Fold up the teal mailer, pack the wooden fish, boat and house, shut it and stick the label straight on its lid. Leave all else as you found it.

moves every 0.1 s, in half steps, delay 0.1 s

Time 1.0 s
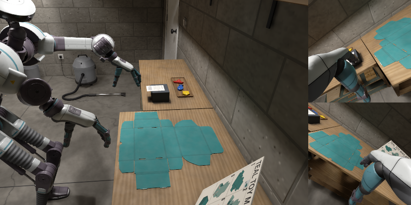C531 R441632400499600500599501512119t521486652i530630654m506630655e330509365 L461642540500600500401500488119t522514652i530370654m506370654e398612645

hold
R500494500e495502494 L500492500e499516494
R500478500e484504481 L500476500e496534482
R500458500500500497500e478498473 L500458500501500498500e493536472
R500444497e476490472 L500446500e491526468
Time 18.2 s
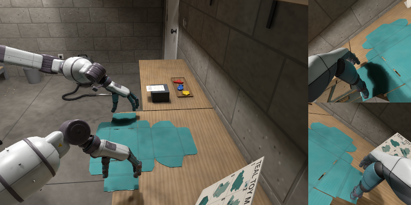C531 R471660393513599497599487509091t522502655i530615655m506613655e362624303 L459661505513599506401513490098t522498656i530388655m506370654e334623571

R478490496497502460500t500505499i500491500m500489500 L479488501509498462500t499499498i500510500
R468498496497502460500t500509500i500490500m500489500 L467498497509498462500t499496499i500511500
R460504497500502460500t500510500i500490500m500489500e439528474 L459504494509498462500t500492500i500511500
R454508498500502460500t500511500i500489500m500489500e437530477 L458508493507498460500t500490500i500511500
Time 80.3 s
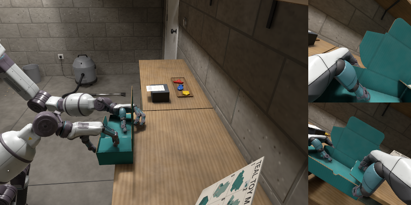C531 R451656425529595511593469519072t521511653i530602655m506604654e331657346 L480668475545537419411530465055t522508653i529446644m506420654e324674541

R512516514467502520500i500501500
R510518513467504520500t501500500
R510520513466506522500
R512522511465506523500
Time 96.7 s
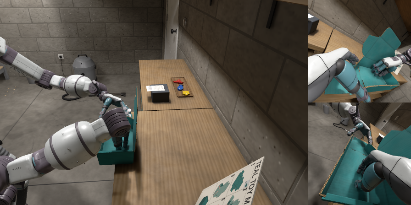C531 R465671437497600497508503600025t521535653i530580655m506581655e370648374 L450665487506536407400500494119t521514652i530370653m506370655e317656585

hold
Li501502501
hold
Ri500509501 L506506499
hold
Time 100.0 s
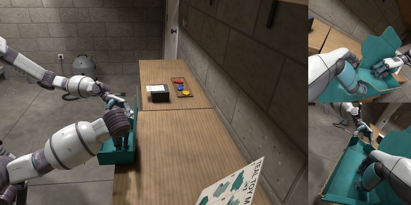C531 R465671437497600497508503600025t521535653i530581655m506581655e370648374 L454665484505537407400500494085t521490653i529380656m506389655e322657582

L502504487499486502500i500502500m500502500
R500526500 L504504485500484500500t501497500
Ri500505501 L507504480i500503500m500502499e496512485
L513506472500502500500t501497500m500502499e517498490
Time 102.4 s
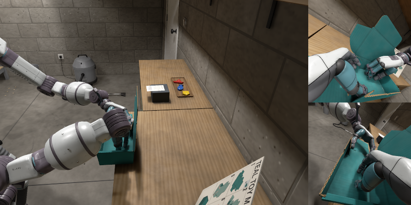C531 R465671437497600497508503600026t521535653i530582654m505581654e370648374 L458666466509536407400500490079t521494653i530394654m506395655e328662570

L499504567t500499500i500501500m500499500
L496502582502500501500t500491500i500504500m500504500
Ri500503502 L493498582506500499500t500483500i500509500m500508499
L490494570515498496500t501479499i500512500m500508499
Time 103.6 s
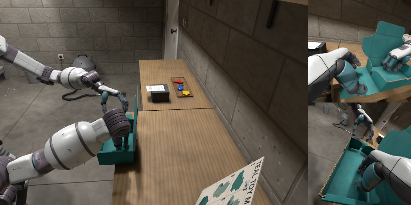C531 R465671437497600497508503600025t521535653i530581654m506580654e370648374 L448661495521575437402518489074t521490653i530395654m506394654e319651591

L492494507518498496500
hold
L503504500502500501500
hold
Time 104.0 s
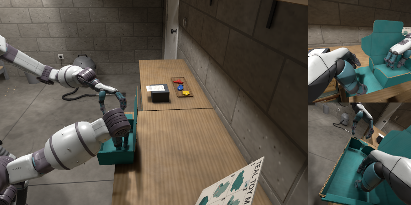C531 R465671437497600497508503600026t521535653i530581654m506581654e370648374 L447660496523579443403521490074t521490653i530395654m506394654e319651592

hold
L495504504508498489500
L484502508520494477500
L477502510525492471500
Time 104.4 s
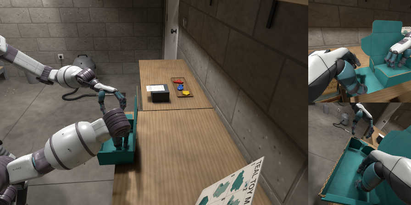C531 R465671437497600497508503600025t521535653i530581654m506581654e370648374 L446660497527580447404526490074t521490653i530395654m506394654e318651591

Ri500503502 L477502510525492471500
L480510510525492471500
L481518508523490470500
L483532510523488470500
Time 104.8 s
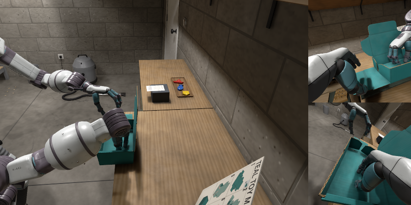C531 R465671437497600497508503600026t521535653i530581655m506581655e370648374 L442660500547580464412547491075t521490653i530395654m506394654e307658588

L484544511523488470500
L490548513519488472500
Ri500504500 L499544512517488475500
L521528509511492486500e477528450
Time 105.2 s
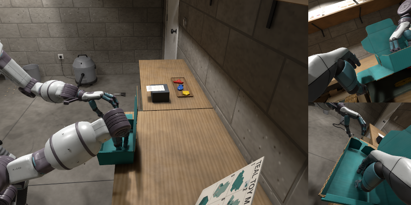C531 R465671437497600497508503600025t521535653i530580655m506581655e370648374 L439668504566573480425566493075t521490653i530395654m506394654e292668577

L542510507505496494500e522506481
L548484506498500499500e542492507
L535472504494504501500e541486519
Rm499505503 L522454501492500501500e532488514
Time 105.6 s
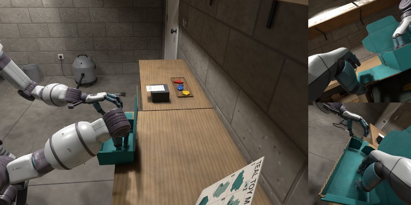C531 R465671437497600497508503600026t521535653i530581654m506581654e370648374 L447666505569570482428569493075t521490653i530395654m506394654e295670573

L511444498489494502500e524500495
L505442494486482502500t500499500e515520456
L504448491484472505500
L506450485481470508500t500498500
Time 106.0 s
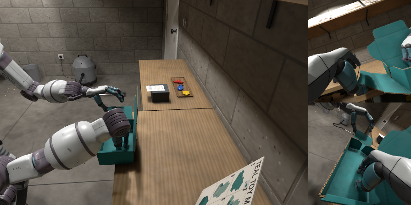C531 R465671437498600497508503600025t521535653i530581654m506581654e370648374 L448654505570569483429567478076t521491653i530395654m506394654e299673566

Ri500504502 L506452479476472512500
L508458476474478515500
L512468474471486521500t501498500
L517478475475498523500
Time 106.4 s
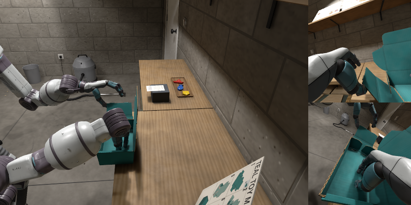C531 R465671437497600497508503600026t521535653i530581655m506581655e370648374 L449646501566572481428555458075t521490653i530395654m506394654e304677552

Rm500505502 L520486477478508526500e564484496
L520496480483516530500e565476517
L520498480484520531500e567472521
L520500480487522530500t502500500
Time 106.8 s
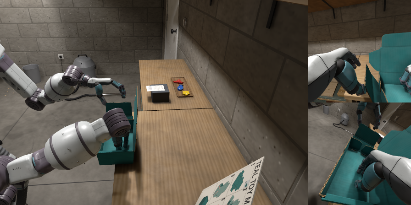C531 R465671437497600497508503600025t521535653i530580655m506581655e370648374 L451644495550579466416534456074t521489653i530395654m506394654e316675549

Ri500504500 L520500480487522530500
L520500480494524528500
L520502477499528527500
Rm500505503 L518504476502530527500t501501500
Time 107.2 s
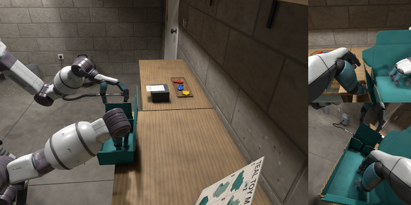C531 R465671437497600497508503600025t521535653i530581654m506581654e370648374 L454644490523585453404511473074t521489653i530395654m506394654e333667553

L514506475503528522500
L491514476510520507500
L465522473514510491500
L448528473518504483500t500501500
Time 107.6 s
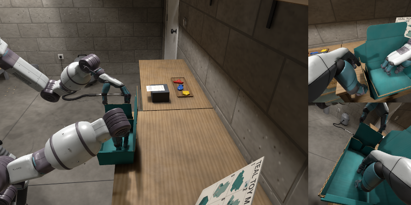C531 R465671437498600497508503600025t521535653i530580654m506581654e370648374 L451646485511589457401506488075t522489653i529394654m506394654e337664555

Ri500504502 L445530473517500480500
L446532472519500479500t499500500i501500500
L451532473517502480500
L470520483511502488500
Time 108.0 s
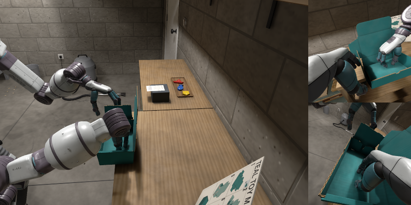C531 R465671437498600497508503600025t521535653i530581655m506581655e370648374 L440652480525592469403522490075t522490653i530394654m506394654e325669556

L490510493
hold
hold
Ri500505501
hold
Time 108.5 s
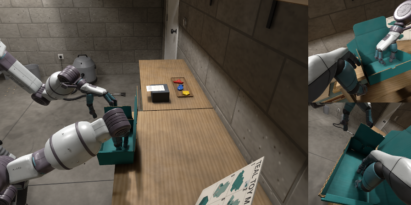C531 R465671437497600497508503600025t521535653i530580655m506581655e370648374 L438653479526592470403524490075t521490653i530394654m506394654e323670556

R500526500 L502506497502494497500
R500526503 L498512489508480489500i500501500e482516474
R499526504 L496516482510470483500i500501501e472526454
Ri499506501 L494514478513468480500
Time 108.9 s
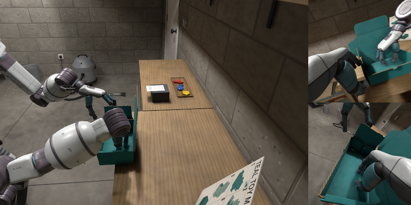C531 R465671438497600497508503600024t521535653i530579655m506580654e370648374 L438654478535591478407531480075t521490653i530394655m506394654e320673551

L494516478513468480500
L496516479513466480500e476522442
L496518482513466480500e495510466
Ri500507501 L497516480513466480500e510502477
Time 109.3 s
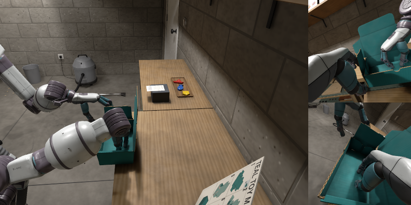C531 R465671438498600497508503600024t521535653i529580654m506580654e370648375 L437656474551586496420546463075t521490653i530394655m506394654e316677541

Rm499507502 L499514482512468481500i500502499e525496484
L506510482512472484500e530494480
Ri500507502m500508503 L516504489510480490500e529494475
Rm500508503 L528494493508488496500e531494473
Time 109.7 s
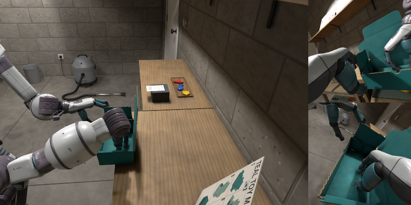C531 R465671438497600497508503600025t521535653i529580654m506580654e370648375 L437658472560579513434558453074t521490653i530396654m506394654e321676537

L534490495504496501500i501499500e530490483
Ri501507502 L532490497504504501500
Rm500508503 L525490497505514496500i500499500
L512496494503528492500i500499500
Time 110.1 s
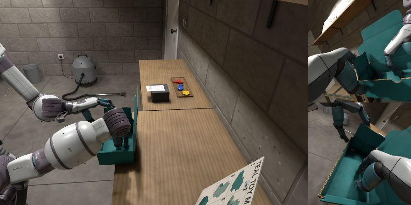C531 R465671438497600497508503600025t521535653i530580654m506581654e370647375 L443655471561578515434560455074t521490653i530395654m506394654e325675535

L506496492503536492500
Rm499508504 L507498490501538496500i500499500e500482580
L511500488500538503500t501499500e510474576
Ri500508502 L514504488502538511500t502498500e520468570
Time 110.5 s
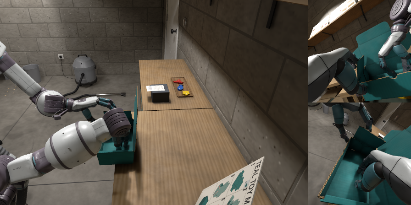C531 R465671438497600497508503600025t521535653i530580654m506580654e370648375 L444654469566575502428564473076t520491653i529394654m506394654e325672547

L516506489501536518500e531464559
L518508489503530525500e543462545
L520510487504524531500i502501501
L520510487506520535500
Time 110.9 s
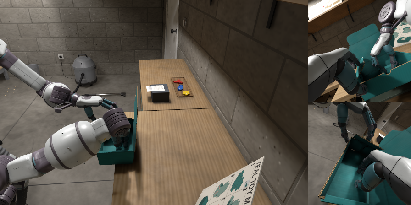C531 R465671438498600497508503600025t521535653i530580654m506581654e370648374 L446655466551585489414551494077t521491653i529393654m506394654e334663560

L520512487511514536500t502497501
L518512489519508534500
L517514488526502532500t501496501i500501500e574464468
L516514489528498529500e573464460
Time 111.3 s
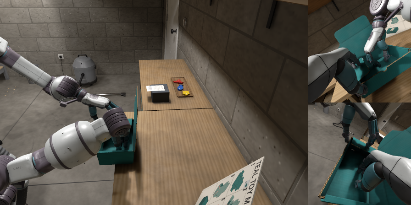C531 R465671438498600497508503600025t521535653i530580654m506581654e370648374 L448657464530595498405530505076t522491654i531394655m506394654e347656557

Ri501508502m500508503 L516516489531496529500
R499526502498500503500 L514518491531496529500t500496500
L513520492530494530500i499500500
L514524495530490530500t500495500m500498502
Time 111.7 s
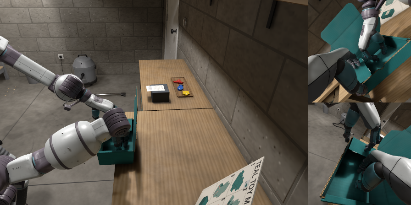C531 R465671437498600497508503600026t521535653i530581655m506581655e370648374 L449658463515598516401514507075t522491654i531395655m505395653e357651550

L514524498530488530500
L513522500529486532500
L507522500522484524500t500496499
L502524497514484508500m500499501
